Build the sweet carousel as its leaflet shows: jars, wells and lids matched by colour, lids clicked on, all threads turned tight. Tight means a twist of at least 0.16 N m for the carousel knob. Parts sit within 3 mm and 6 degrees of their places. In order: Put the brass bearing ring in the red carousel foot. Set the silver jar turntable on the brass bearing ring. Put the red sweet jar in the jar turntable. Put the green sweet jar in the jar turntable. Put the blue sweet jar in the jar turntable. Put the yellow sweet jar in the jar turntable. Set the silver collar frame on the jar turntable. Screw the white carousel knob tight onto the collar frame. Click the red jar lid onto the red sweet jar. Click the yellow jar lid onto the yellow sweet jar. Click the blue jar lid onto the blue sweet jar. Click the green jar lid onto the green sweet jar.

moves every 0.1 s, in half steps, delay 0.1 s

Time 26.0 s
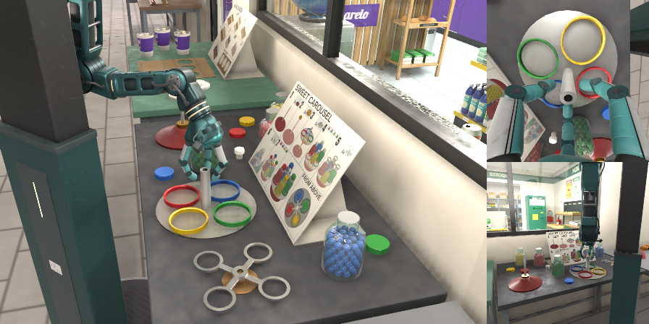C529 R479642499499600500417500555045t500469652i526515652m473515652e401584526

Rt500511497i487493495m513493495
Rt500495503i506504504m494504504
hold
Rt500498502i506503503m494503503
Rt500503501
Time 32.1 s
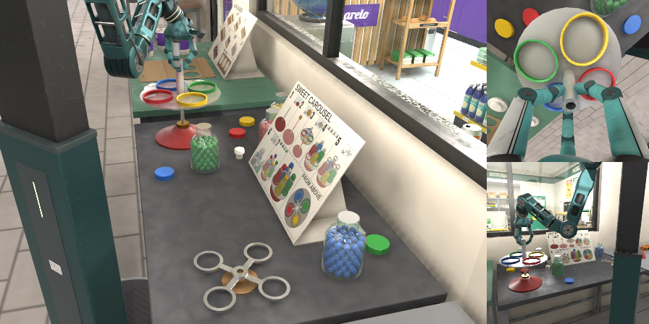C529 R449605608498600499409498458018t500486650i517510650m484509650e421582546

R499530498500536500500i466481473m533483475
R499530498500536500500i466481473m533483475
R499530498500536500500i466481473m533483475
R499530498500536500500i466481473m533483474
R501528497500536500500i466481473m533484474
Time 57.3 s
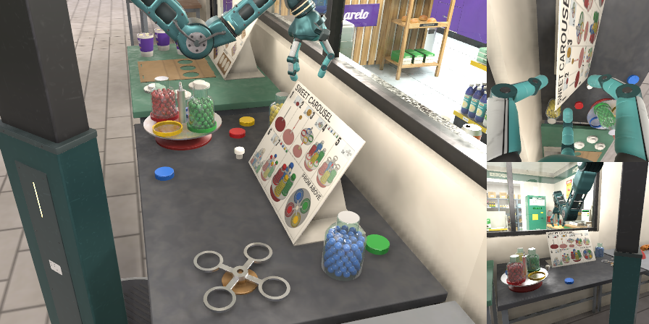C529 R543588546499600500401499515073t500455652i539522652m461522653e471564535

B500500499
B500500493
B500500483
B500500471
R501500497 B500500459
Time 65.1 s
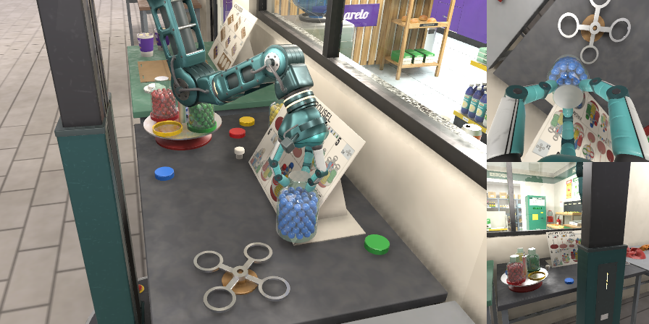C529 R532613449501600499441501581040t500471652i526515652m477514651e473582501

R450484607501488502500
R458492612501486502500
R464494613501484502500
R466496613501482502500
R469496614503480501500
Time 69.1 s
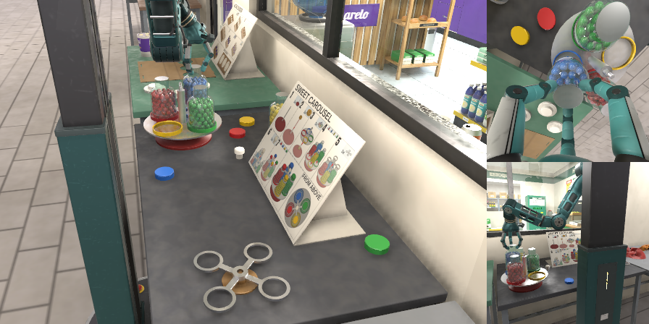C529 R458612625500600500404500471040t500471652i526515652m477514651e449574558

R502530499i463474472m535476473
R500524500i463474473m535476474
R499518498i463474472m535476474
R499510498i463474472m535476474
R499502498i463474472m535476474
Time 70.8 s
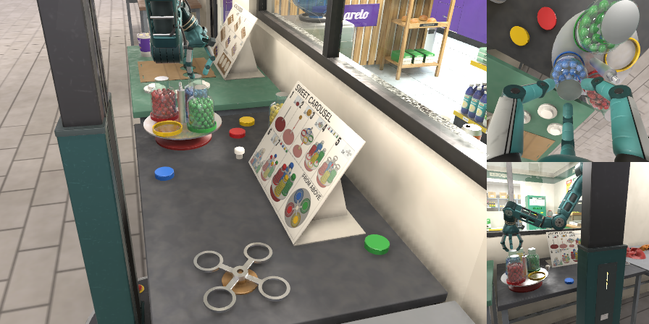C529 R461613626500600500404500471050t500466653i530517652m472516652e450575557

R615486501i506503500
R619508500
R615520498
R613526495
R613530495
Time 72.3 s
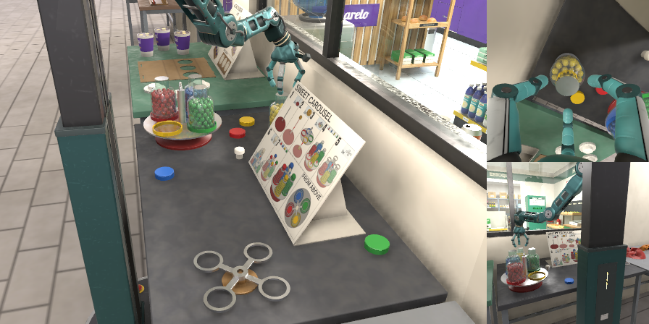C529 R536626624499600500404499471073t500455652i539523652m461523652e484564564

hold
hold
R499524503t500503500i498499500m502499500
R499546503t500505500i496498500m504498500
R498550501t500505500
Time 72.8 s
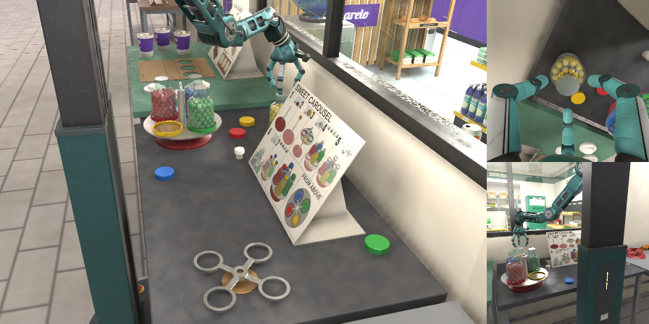C529 R536628625500600500404500471073t500455652i539523652m461523652e484564564

R498538501t500504500i496498500m504498500
R498520501t500501500i499499500m501499500
Rt500509498i488493498m511494498
Rt500501500i498499500m501499500
Rt500506499i493496499m507496499
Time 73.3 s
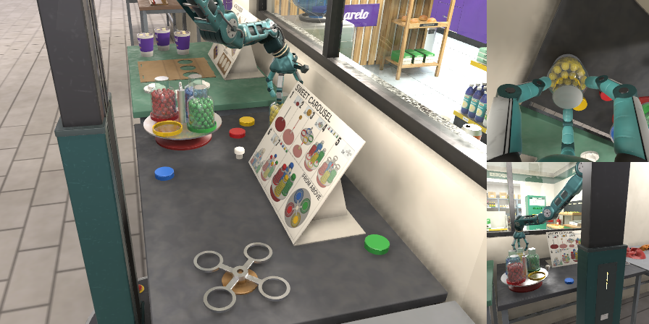C529 R535636625500600500404500471060t500462652i533519652m466519652e485563565

Rt500500501i500500501m500500501
Rt500504501i497498501m503498501
Rt500503501i497498501m502499501
Rt500505500i496498500m503498500
Rt500506500i495497500m504498500
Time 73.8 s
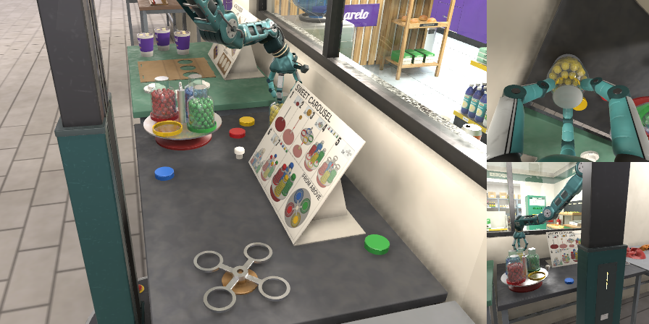C529 R535636625500600500404500471047t500468653i527516653m472516652e485563565

Rt500501500i499500500m504498500
Rm501500500
Rt500514495i483490493m515491494
Rt500527487i468481481m529483483
Rt500536480i459476470m539478472
R499496498t500535481m538478473
R487472485500498500500t500534482
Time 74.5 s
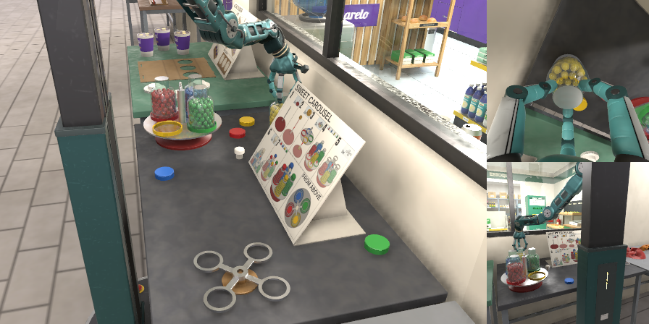C529 R535636625500600500404500471040t500471652i525514652m475514651e485563565

R473446468500496500500i461477472
R455434446500492500500
R441432429500490500500
R433438420500490500500
R431444418500490500500
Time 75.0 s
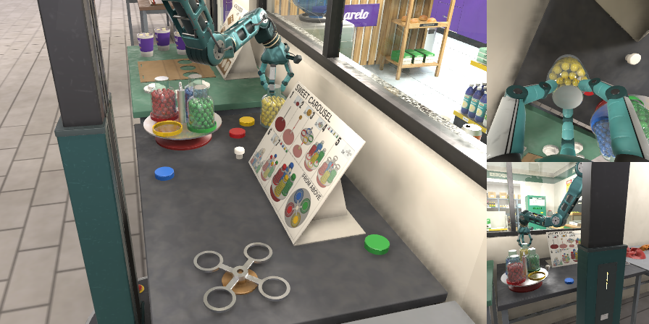C529 R526623613501600500406501466040t500471652i525514652m476514651e476574552

R429458415498490501500
R426466415498488501500
R422472415498488501500
R418474416498490501500
R416478417498490501500
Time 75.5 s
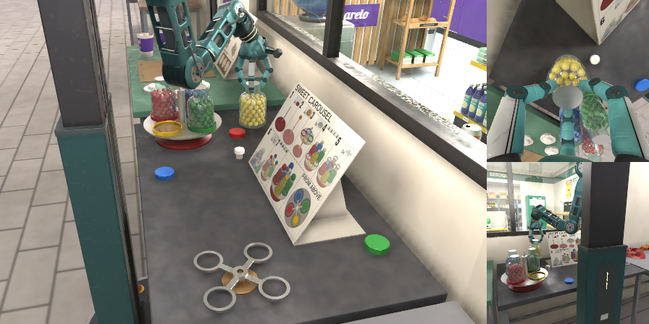C529 R507614591501600500410501457040t500471652i525514652m476514651e463584532

R413480419498488501500
R410484426498488501500
R405486432499488503500
R398488447499488503500
R391492461498488501500
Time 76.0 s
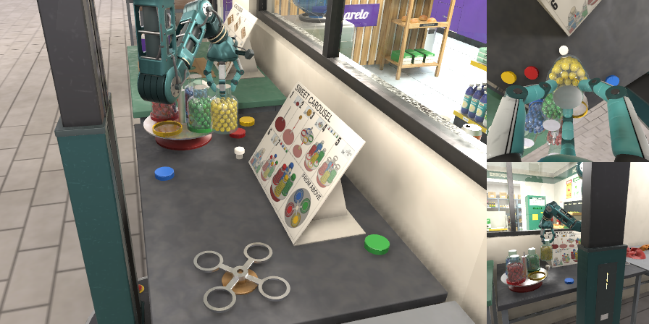C529 R484611572500600500415500448040t500471652i525514652m476514651e452585510

R387496484500486500500
R385498502499486503500
R387500527499484503500
R393502545499484503500
R404502569501482502500
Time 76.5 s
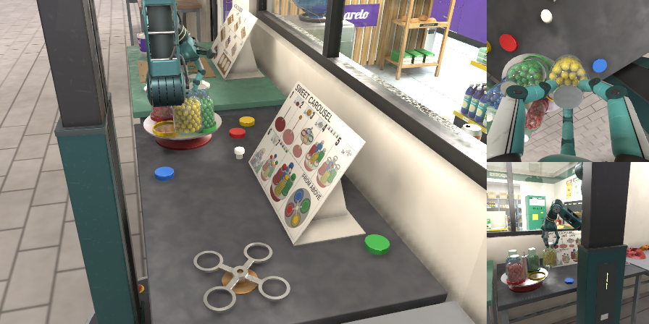C529 R456611571501600500422501437040t500471652i525514652m476514651e457585502

R418500581498482501500
R436498583499484503500
R456498570501488502500
R478498542503492501500
R493496515i461476471
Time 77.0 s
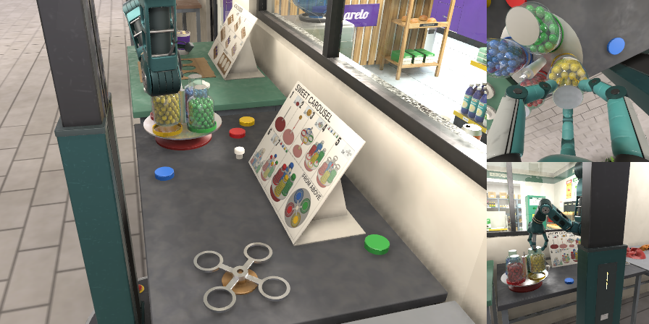C529 R438612589500600500431500428040t500471652i525514652m476514651e451585522

hold
hold
hold
R499514498
R499528498i461476472
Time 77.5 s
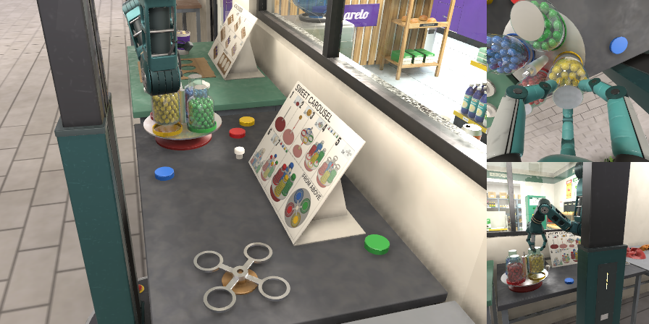C529 R438612590500600500432500427040t500471652i525514652m476514651e450585524

R501532497i461476471
R499524498i461476472
R499520498i461476471
R499516498i461476471
R500508500i461476471
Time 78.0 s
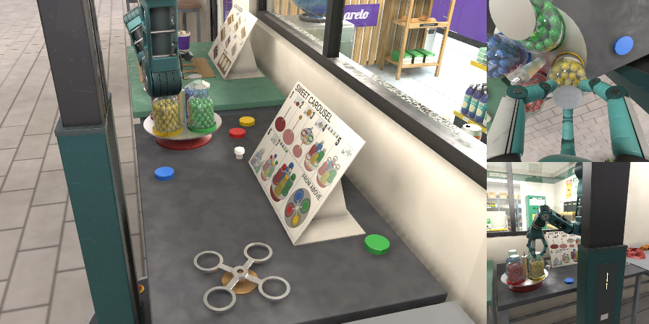C529 R438620589500600500432500427040t500471652i525514652m476514651e451585521

Ri461476472
Ri461476472
Ri461476472
R502502499t500526488i469481481m530483483
R500502500500502500500t500509497i488493496m511494496
Rt500499500i500500501m500500501
Rt500499500i501500500m499500500
R502496499498498501500t500499500i501501500m499501500
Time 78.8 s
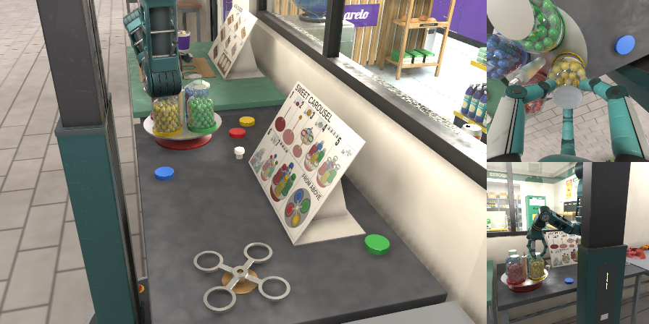C529 R438620589500600500431500428044t500469652i526515653m474515652e452585520

R504472499498500501500t500498499i501501499m499501499
R514446495500504500500t500495500i505503500m496503500
R545442484502514499500t500489500i510506500m490506500
R578456468500526500500t500485500i514508500m485509500
R597468457498532501500t500483500i515509500m484509500
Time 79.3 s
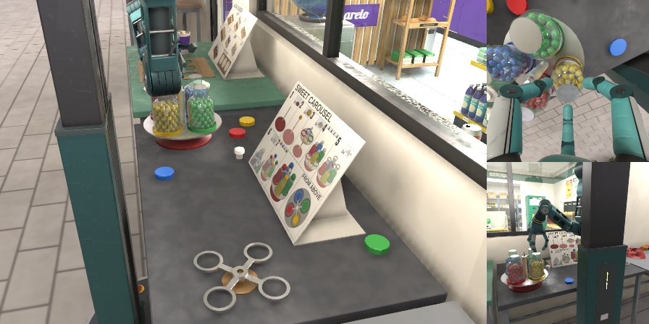C529 R444611588500600500427500432060t500461652i533519653m467519652e451585522

R602474454499534498500t500486500i513507500m488507500
R602478454499534498500t500492500
R600484451499534498500
R597494447499536498500
R595502444499536498500
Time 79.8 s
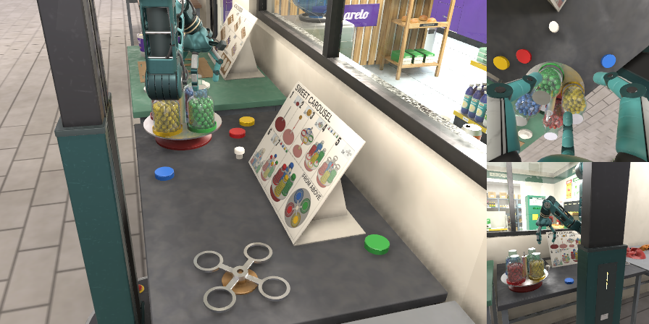C529 R470605576499600500410499457093t500445652i547527653m453527652e454586515

R593512438499536498500
R588520434499536498500
R585524429499536498500
R581522424499534496500
R575520419499534496500
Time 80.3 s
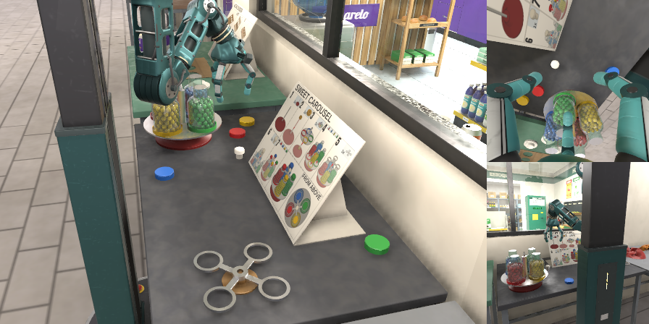C529 R493609559498600500401499487093t500445652i548528653m453527652e450585508

R572520414499536498500
R567520410499536498500
R563518408499534498500
R555520404499534498500
R548524401499534498500
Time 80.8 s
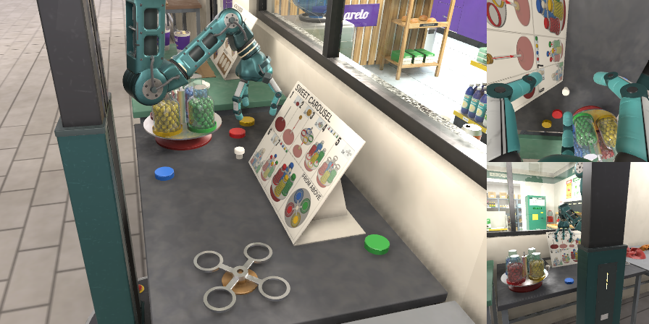C529 R511613537499600501402499518093t500445652i548528653m453527652e443585508

R539530398496534498500
R530532396496532498500
R520536396499532498500
R512540394499532498500
R505544395499532498500
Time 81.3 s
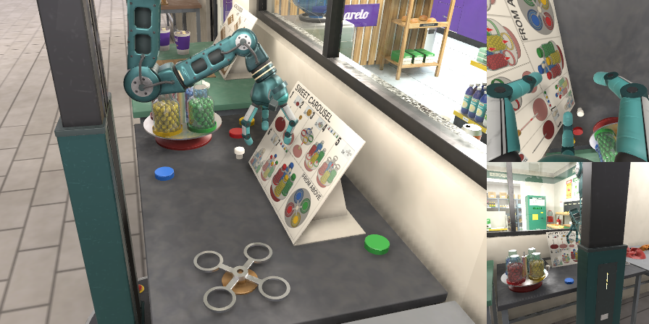C529 R519621511499600501411499546093t500445652i548528653m453527652e441585514

R500546395497530499500
R496548399497530499500
R493548398497528499500
R490550398497528499500
R488550399497528499500
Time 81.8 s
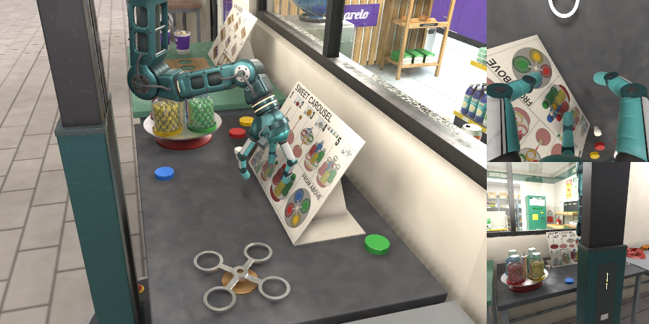C529 R519633484500600501426499567093t500445652i548528653m453527652e444585519

R485552401499528498500
R485552401499528498500
R484552399497528499500
R485552404497528499500
R485546418498524501500
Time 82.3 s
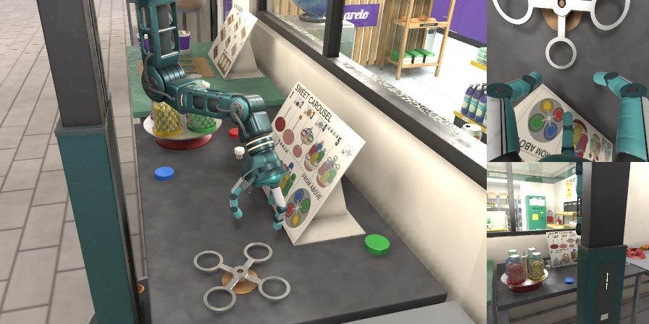C529 R515646459500600501445499584093t500445652i548528653m453527652e453586516

R487536436498518501500
R492520464497510499500
hold
R500500500
hold
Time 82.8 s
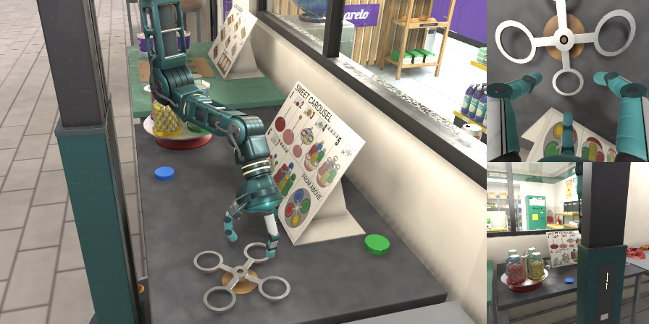C529 R513652448500600500455500589093t500445652i548528653m453527652e459585510

hold
hold
R503524501t500505500i496498500m504497500
R503548501
R501554502t500505500i496498500
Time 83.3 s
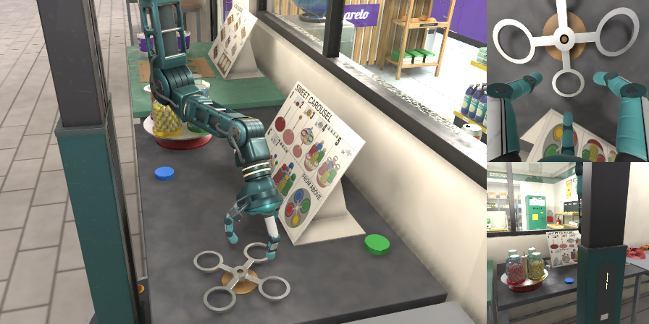C529 R513655448500600500455500589089t500447652i546527653m454526652e459585510

R500542500t500501500i499500500m501499500
R500524500t500509499i488493498m512493498
R500508500t500502500i498499500m502499500
Rt500509499i490494499m510494499
Rt500497501i504502501m496503501
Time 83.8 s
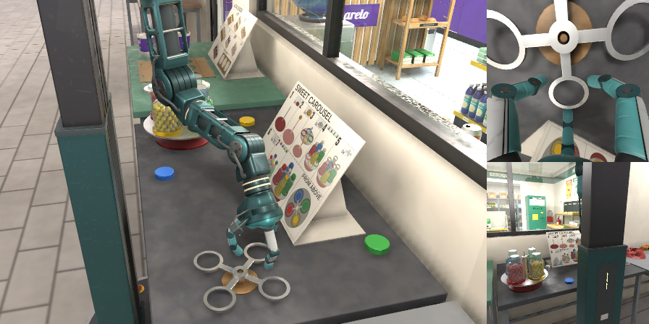C529 R513663448500600500455500589073t500454652i539522652m462522652e461585508

Rt500502500i498499500m502499500
Rt500504501i496498501m503498501
Rt500505500i496497500m504498500
Rt500505500i496497500m504498500
Rt500505500i495497500m504498500
Rt500505500i499500500m500500501
Rt500507498i490494497m510494497
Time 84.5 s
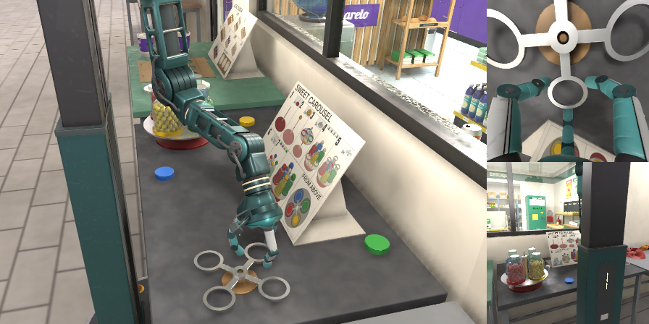C529 R513663448500600500455500589062t500461653i534520653m466520653e461585508

Rt500515495i479488492m521488492
R499496503t500522492i470483487m529483487
R501470516500498500500
R507442534500494500500m527485489
R509426559500490500500
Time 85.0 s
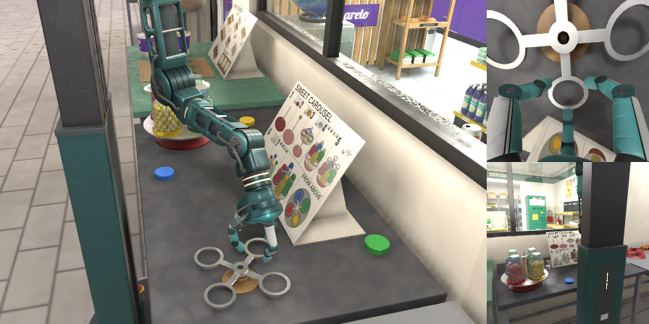C529 R514659450500600500454500589059t500463652i533519652m467519652e460585509

R510424581500486500500m527485489
R510426592501484502500
R510428592501484502500
R510430592501482502500
R509432594500482500500
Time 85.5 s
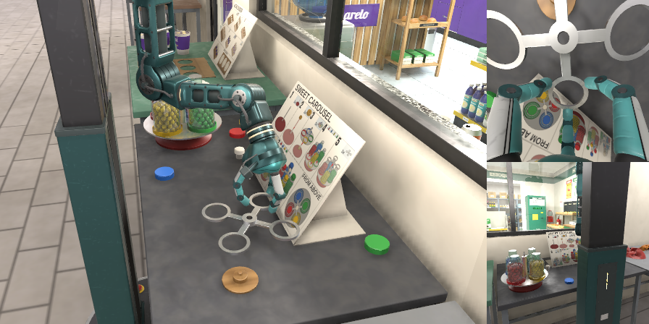C529 R516640471500600499443501582059t500463652i533519652m467519652e450586518

R507432598502482499500
R502434598503482501500
R499436600501480502500
R497440602501478502500
R490448604501476502500
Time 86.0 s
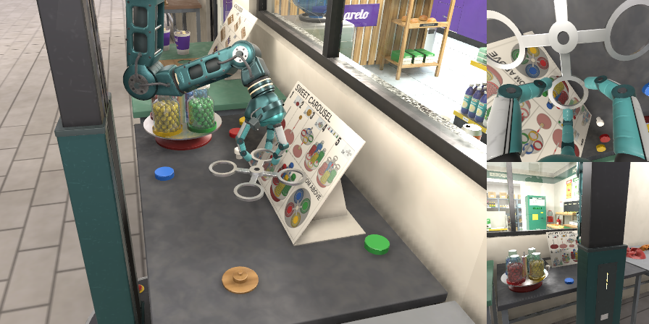C529 R516623496500600499430501571059t500463652i533519652m467519652e441585518

R483454606501476502500
R476462606501472502500t500520493i471485488m528486489
R471466610503470501500i471485488m528486489
R464474610501468502500i471485488m528486489
R461478609501464502500i471485488m528486489
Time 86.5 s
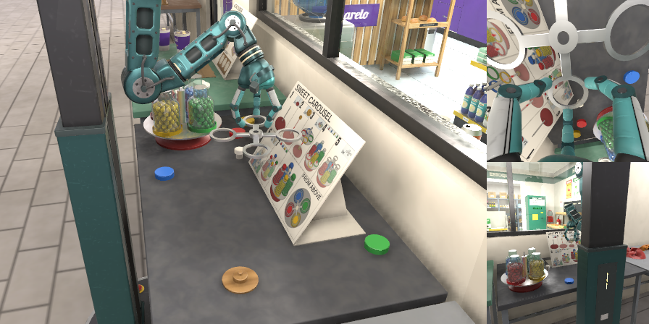C529 R510612523500600500415501553059t500463652i533519652m467519652e440584511

R457484607501460502500i471485488m528486489
R453488608503460501500i471485488m528486489
R449492606501460502500i471485488m528486489
R450494603501460502500i471485488m528486489
R448494604501458502500i471485488m528486489
